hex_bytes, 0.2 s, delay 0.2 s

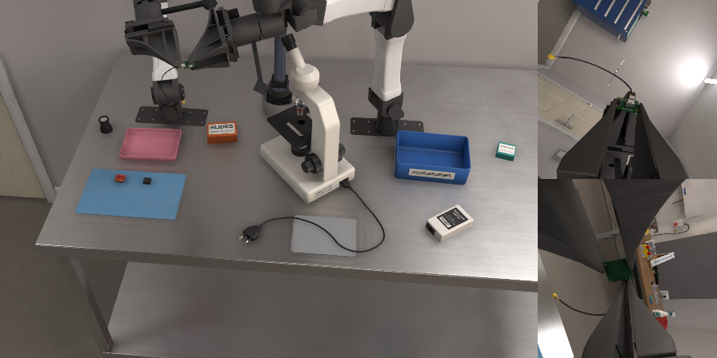R -198 766 1022, 18 34 -92, -5 -93 -36, 3. L -164 769 1023, -97 15 -21, -7 -93 -36, 24. Camera 1176, -1 74 67, 100 2 0

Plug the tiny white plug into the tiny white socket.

800800800802800810FB0800800800800800800D03
